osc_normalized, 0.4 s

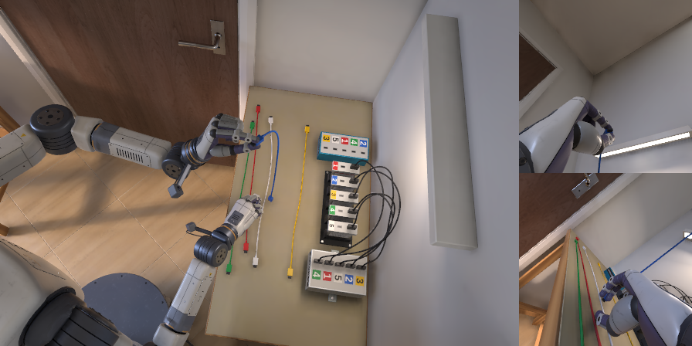R 560 -305 823, 53 -23 -81, 85 9 53, 25, tips 16 29 123, 24 69 125, 6 69 125, -10 40 66, -21 39 60. L 552 -298 1277, 35 -92 18, -15 -25 -96, 0, tips 17 -38 124, 18 -56 126, 7 -45 62, -10 -43 56, -22 -42 51. Base. Camera 207 -480 2000, 37 17 -91, 50 -86 4

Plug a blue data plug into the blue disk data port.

[0.171, 0.049, 0.080, -0.440, 0.282, -0.122, 0.29, 0.002, -0.025, 0.006, 0.000, 0.000, 0.000, 0.000, 0.000, 0.000, 0.000, 0.000, 0.000, 0.000, 0.000, 0.000, 0.004, 0.003, 0.001, 0.000, 0.000, 0.000, 1.00, 0.000, 0.000, 0.000, 0.000, 0.000, 0.000, 0.000, 0.000, 0.000, 0.000, 0.000, 0.000, 0.000, 0.000, 0.000, 0.000, 0.000, 0.000]
